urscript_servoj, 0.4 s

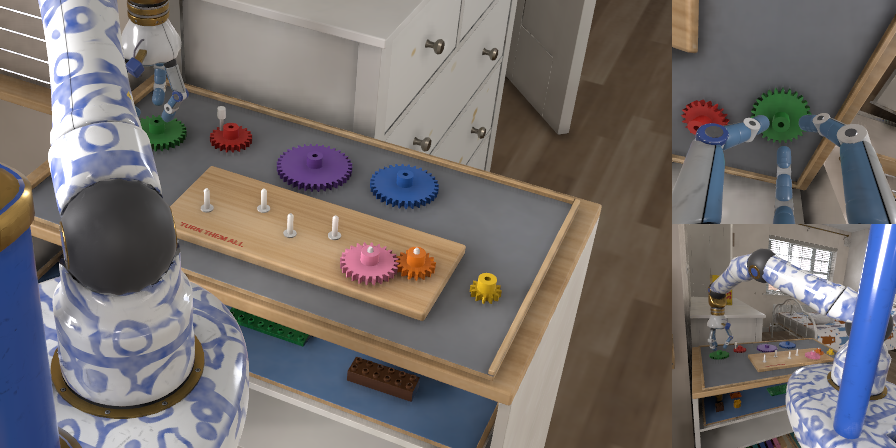R joints -44 62 -31 58 30 67 -63, 600 305 61, -1 0 -100, 20 98 0, 40, tips 0 -28 146, 24 14 146, -25 14 146. Torso joints 507. Base. Camera -632 -518 963, 74 30 -61, 42 -91 5
servoj([-0.7715, 1.0873, -0.5492, 1.0096, 0.5250, 1.1692, -1.1013])
rq_move(183)
set_thumb([0.000, -0.028, 0.146])
set_index([0.024, 0.014, 0.146])
set_middle([-0.025, 0.014, 0.146])
set_torso([0.507])
set_base([0.000, 0.000, 0.0000])

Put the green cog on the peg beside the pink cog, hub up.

servoj([-0.7709, 1.0852, -0.5460, 1.0230, 0.5275, 1.1537, -1.1078])
set_base([0.000, 0.000, 0.0001])
